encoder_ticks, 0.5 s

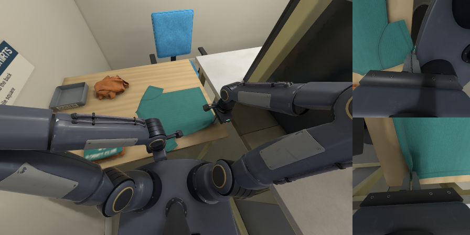R joints 8 8 8 124 -27 51 -82, 341 -247 31, 0 0 -100, 98 18 0, 5. L joints -30 13 26 138 -22 50 -8, 195 51 36, 0 0 -100, -99 -17 0, 2. Torso joints 386. Base. Head -5 58. Camera 40 -6 585, 53 -5 -85, -9 -100 0
2142,2141,2140,3458,1736,2628,1110,5,1707,2190,2340,3615,1801,2618,1962,2,386,0,0,2048,1992,2708

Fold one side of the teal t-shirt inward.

2143,2133,2140,3465,1738,2630,1107,7,1704,2181,2347,3615,1815,2627,1960,0,386,0,0,2048,1992,2708
